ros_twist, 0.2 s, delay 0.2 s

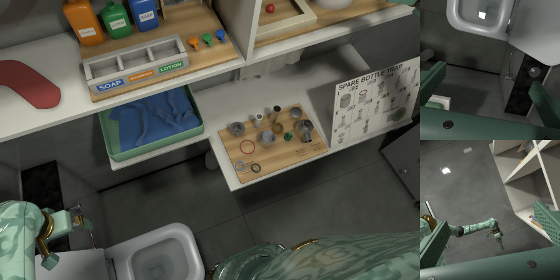R 434 -307 1536, 11 95 30, 99 -6 -16, 110. L 379 528 1143, 0 0 -100, 0 100 0, 110. Base. Camera 163 199 1898, 41 -14 -90, -35 -94 -1

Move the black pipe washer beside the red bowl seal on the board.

right_twist: {linear: {x: -0.001, y: -0.015, z: -0.020}, angular: {x: -0.08, y: -0.05, z: -0.04}}
right_gripper: {position: 0.110}
left_twist: {linear: {x: 0.000, y: 0.000, z: 0.000}, angular: {x: 0.00, y: 0.00, z: 0.00}}
left_gripper: {position: 0.110}
cmd_vel: {linear: {x: 0.000, y: 0.000}, angular: {z: 0.00}}
